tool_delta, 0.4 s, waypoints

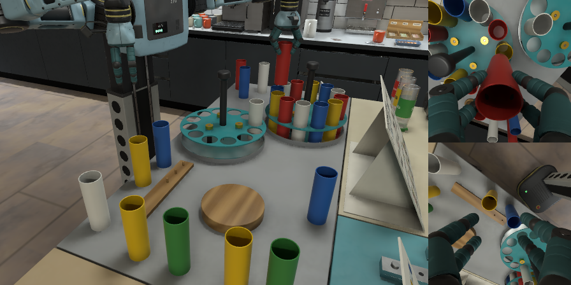R -230 263 819, 0 100 0, -24 0 97, 54, tips 18 -35 131, 19 35 131, -19 35 131, -19 -35 131. L 254 279 1164, 1 100 1, -100 1 -9, 31, tips 19 23 130, 19 -24 130, -19 -23 130, -19 23 130. Base. Camera 593, 0 50 87, 100 0 0

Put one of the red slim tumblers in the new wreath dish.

R501500500500500500499t500500500i500500500m500500500r500501500 L639611504499500517485t499490497i500518494m500518494r500483494 B500500500
